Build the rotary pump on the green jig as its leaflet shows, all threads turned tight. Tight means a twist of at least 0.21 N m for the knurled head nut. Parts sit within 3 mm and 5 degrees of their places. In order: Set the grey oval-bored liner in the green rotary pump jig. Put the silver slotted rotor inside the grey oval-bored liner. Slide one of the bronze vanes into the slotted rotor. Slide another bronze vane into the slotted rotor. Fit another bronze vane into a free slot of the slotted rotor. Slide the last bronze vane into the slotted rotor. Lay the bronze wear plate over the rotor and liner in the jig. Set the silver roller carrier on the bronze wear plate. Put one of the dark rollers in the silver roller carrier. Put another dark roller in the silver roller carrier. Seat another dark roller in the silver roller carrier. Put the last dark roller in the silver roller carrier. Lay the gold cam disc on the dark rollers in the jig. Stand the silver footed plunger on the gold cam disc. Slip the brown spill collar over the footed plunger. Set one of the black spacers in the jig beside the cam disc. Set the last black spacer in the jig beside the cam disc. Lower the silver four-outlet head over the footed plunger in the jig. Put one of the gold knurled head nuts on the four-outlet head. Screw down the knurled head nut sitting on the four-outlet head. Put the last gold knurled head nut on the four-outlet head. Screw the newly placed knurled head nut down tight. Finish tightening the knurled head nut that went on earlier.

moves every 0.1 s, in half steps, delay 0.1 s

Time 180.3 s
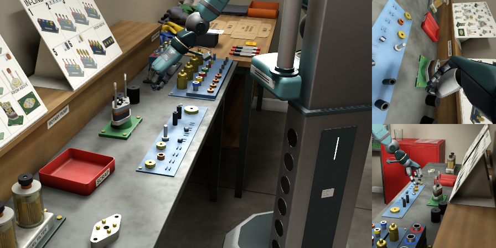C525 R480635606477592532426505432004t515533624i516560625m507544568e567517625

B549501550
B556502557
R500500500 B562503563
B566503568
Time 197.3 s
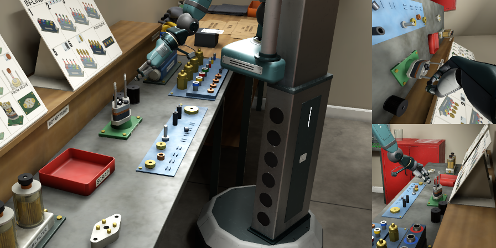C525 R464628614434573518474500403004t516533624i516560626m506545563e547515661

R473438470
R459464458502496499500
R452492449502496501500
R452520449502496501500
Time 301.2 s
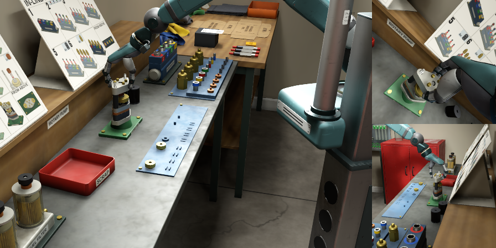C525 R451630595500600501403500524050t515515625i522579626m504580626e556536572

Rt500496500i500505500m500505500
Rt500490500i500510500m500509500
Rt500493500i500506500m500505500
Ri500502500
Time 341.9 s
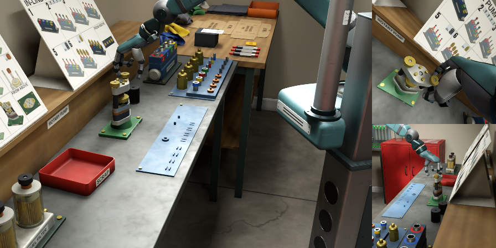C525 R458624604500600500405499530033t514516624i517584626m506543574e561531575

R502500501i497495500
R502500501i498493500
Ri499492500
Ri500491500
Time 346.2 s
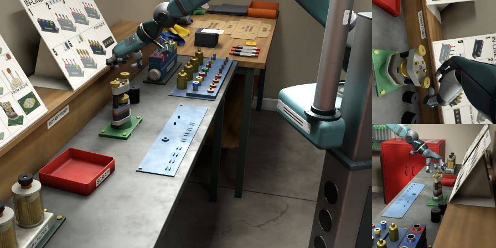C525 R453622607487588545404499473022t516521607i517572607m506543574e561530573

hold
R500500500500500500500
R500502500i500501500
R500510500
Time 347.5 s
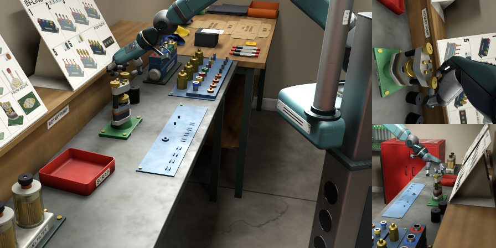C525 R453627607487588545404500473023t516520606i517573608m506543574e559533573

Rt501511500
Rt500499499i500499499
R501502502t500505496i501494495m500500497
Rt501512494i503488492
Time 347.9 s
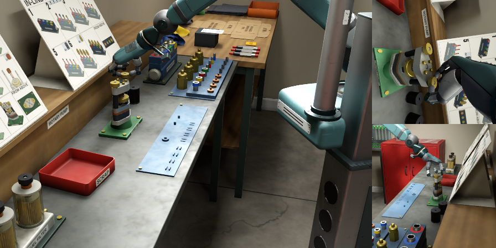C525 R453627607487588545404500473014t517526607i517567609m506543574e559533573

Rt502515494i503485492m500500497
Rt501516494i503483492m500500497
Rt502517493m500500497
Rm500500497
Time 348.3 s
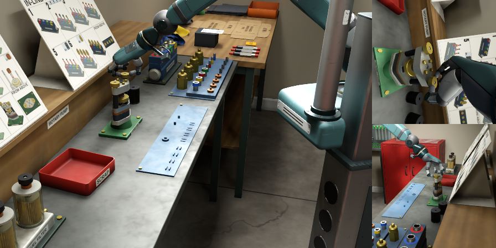C525 R453627607487588545404500473013t517527606i518567607m506543570e559533573

Rm500500497
hold
Rm500500497
R500500500498502501500
R500500500491508498500
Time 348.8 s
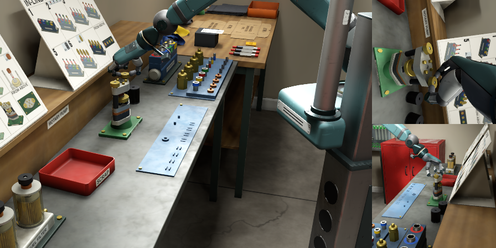C525 R453627607487588545404500473013t517527606i517567608m506544566e559533573

R501500502482516497500m500501498
R499500502478522496500
R499500502479524498500
R499500504479526498500
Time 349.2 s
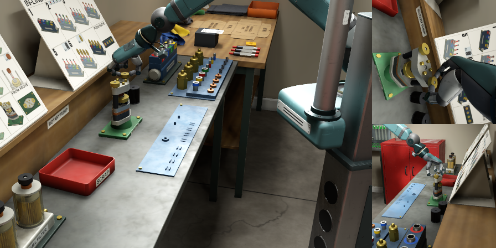C525 R453627607494593537401500483014t517527606i517567608m506544563e558534574

R499500504477526500500
R499500504477528500500
R501502504478528502500
R501502504478530502500
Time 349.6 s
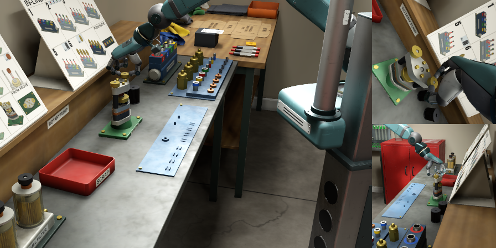C525 R454627607501598522400500502014t518527606i517566608m506545563e558535575

R501502504478528504500
R501502502487518504500
hold
hold
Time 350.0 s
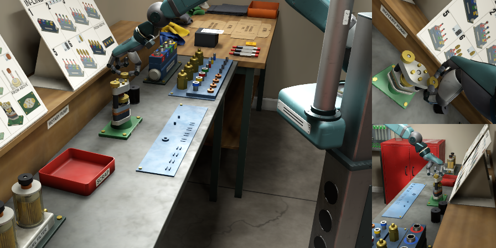C525 R454627607502600508402500520014t518527606i517566608m506545563e557536576

R501502502490512503500
R501502504483524505500
R501502504479530508500
R501502504481528507500
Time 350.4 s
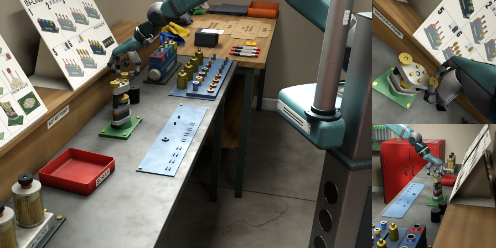C525 R454627607501600502404500529014t518527606i517566608m506545563e557536576

R501504502487518506500
hold
Rt500517492
R501504502500500500500
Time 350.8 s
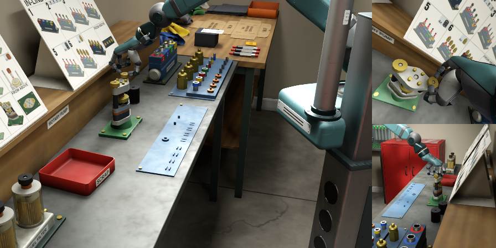C525 R454627606497600493409500541014t518527606i517566608m506545563e558535577

R501504502498502501500
R501504502493512504500
R503504503486522508500
R503504503482526511500
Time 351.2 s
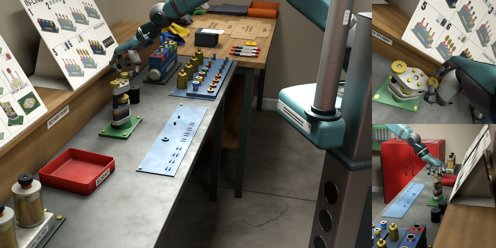C525 R454627606494599490411500546014t518527606i517566608m506545563e558535577

R503504503482526511500
R502504501490516507500
hold
R501504502498502501500
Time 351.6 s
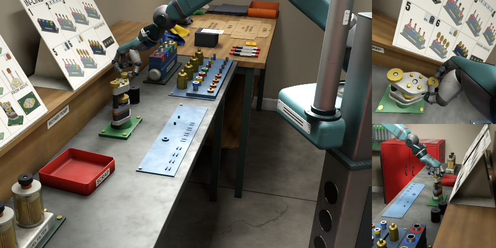C525 R453627606486597482419499559014t518527607i517566608m506545563e559534577

hold
hold
R502504501493510504500
R503504503486520510500
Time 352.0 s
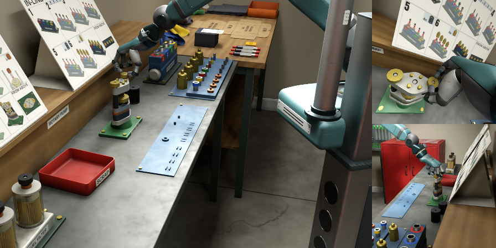C525 R453627606486597481419500559014t518527607i517566608m506545563e559534577

R503506503484524515500
R505506503485522515500
R502506501490514509500
hold
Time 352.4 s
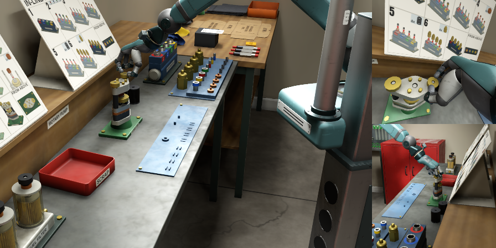C525 R453627606473593474430500572014t518527607i517566608m506545563e560533577

hold
R502506501497506503500
R502506501492510509500
R502506501491512511500
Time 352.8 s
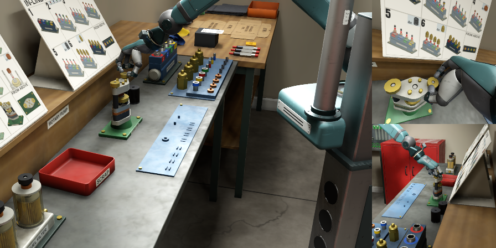C525 R453627606470591473433500574014t518527607i517566608m506545563e561532577

R502506501492512509500
R502506501493508506500
hold
hold
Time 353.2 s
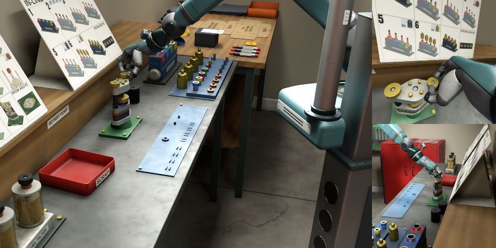C525 R453627606463588471438500578014t517527607i517566608m506545563e561532577

R500500500
hold
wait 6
Rt500517493
Rt500508497i502491497
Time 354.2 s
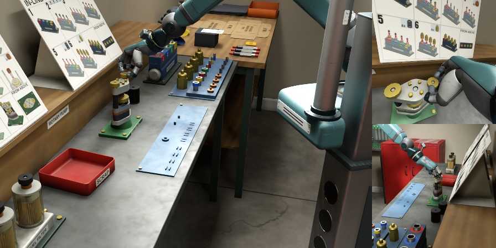C525 R453627606463588471438500578014t517527607i517566608m506545563e561532577

Rt500499500i500500501
Rt500497500i500502500
Rt500495501i499505499
Rt499496500
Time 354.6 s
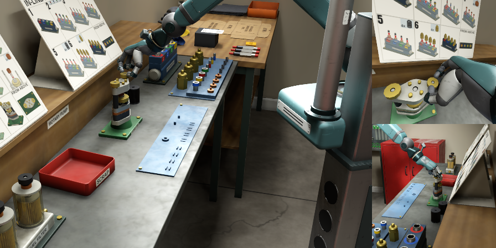C525 R453627606463588471438500578016t517525607i518567608m506545563e561532577

Ri499503500m500499502
Rt500500499m500499506
Rt500499499i500502500
R500498500505494495500m500500506
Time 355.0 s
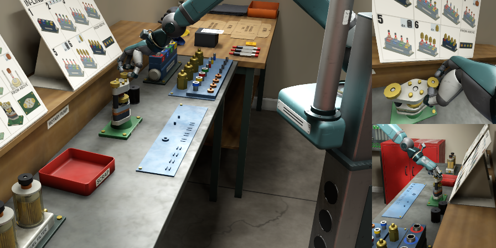C525 R453627606463588471438500578020t517522607i517571608m506543567e561532577

R500498500509486489500m500500505
R500498500513482486500m500500504
R498500501514478484500m500500503
R498500501516476483500
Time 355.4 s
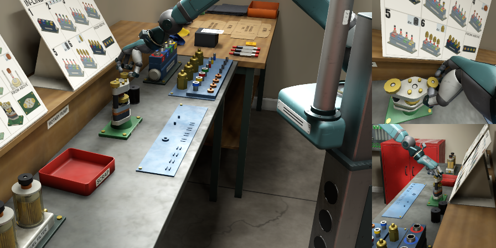C525 R454627606473593474431500572022t517521606i517573607m506543573e561532577

R498500501516474485500
R498498499517474487500
R499498498517472487500
R498498499520472488500
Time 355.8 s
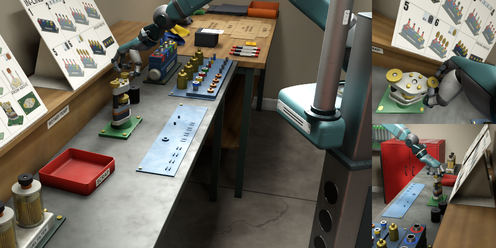C525 R454627606487598482418500558022t517521606i517573607m506543574e559534577

R498500499520470488500
R499500498520470490500
R499498498521470492500
R499498498521470492500
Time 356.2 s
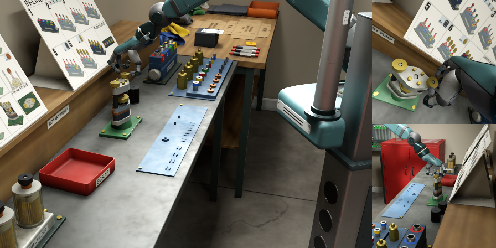C525 R454627607498600495408500538022t517521606i517573607m506543574e558535577

R499500498521470492500
R499500496521470494500
R499498496522470496500
R501498498522470498500
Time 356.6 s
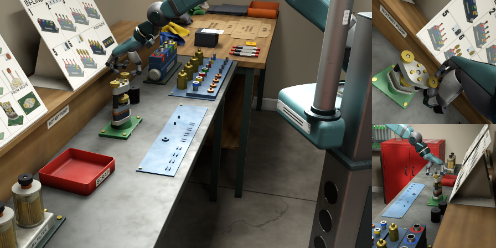C525 R454627607502599511401500517022t517521606i517573607m506543574e557536576

R501500498522472498500
R501500498523472500500
R499500498521474500500
R501500498521474500500
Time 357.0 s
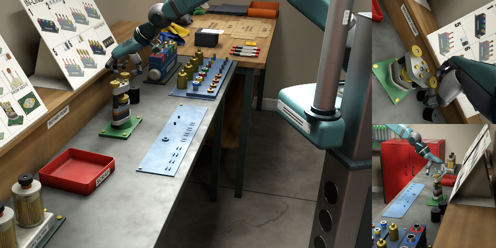C525 R454627607498596527400499495022t517521606i517573607m506543574e558535575

R501502498521476502500
R501500498522478504500
R501500498522478504500
R501502498516484504500
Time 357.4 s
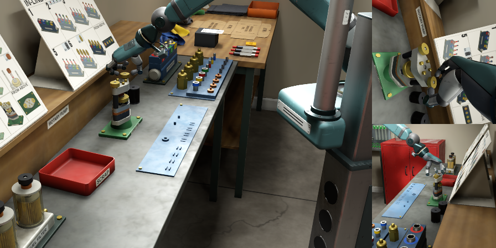C525 R453627607491591541402500478022t517521606i517573607m506543574e559533574

R502506499
R500506500502498499500
hold
R500500500500500500500
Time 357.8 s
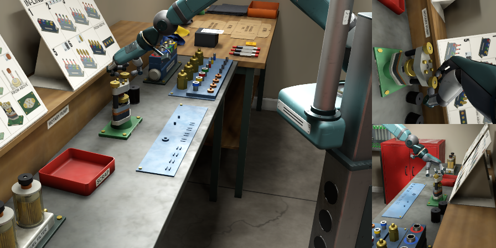C525 R453628607487588545404500473022t517521606i517573607m506543574e559533573

Rt500501500i500499500
Rt501512500i501488500
Rt500503500i500497499
Rt501508498i501493497m500500497
Rt501512495i502489494
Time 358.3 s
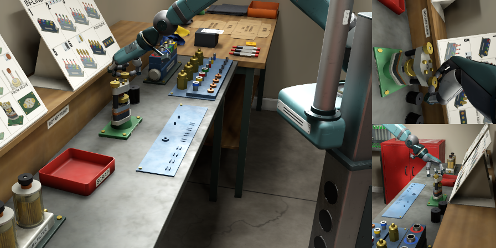C525 R453627607487588545404500473014t517526606i517567608m506543574e559533573

Rt501513495i502488495m500500497
Rm500500497
Rt502515494i503486494m500500497
Rt502516494i503485494m500500497
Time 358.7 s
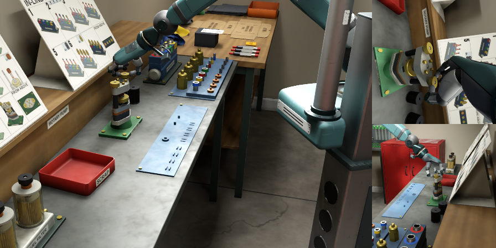C525 R453627607487588545404500473013t517527606i517567607m506543571e559533573

Rt502516493m500500497
Rt501517492i502484492m500500497
Rt501518492m500500497
Rm500500497
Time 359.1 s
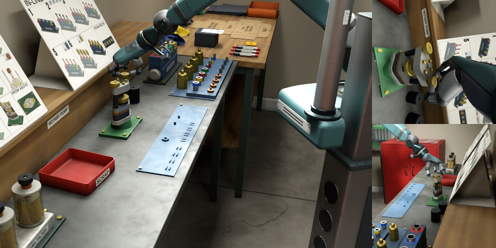C525 R453627607487588545404500473013t517527607i518567607m506543566e559533573

Rm500501498
R500500500494506500500
R499500502485514498500
R499500502480520495500
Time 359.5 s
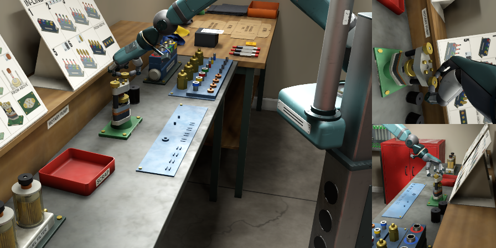C525 R453627607488589544403500474013t517527607i517567607m506544564e559533573

R499500502478522496500
R499500504477526498500
R499500504477526500500
R500500506477528500500
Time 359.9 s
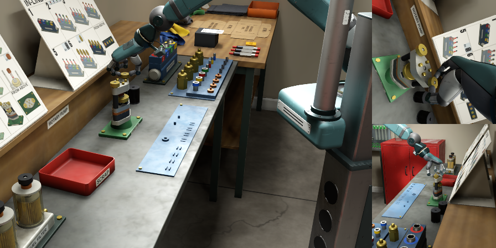C525 R454627607497595531401500490013t515527607i517567607m506544563e558534574

R500500506477528500500
R500500506478530502500t505518491i503484493m500501499
R500502506478532504500
R502502506482524503500
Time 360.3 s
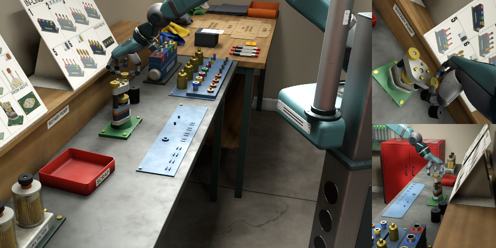C525 R454627606502599516400500510014t515527607i518567607m506545563e557536575

hold
R501502504498504501500
hold
hold
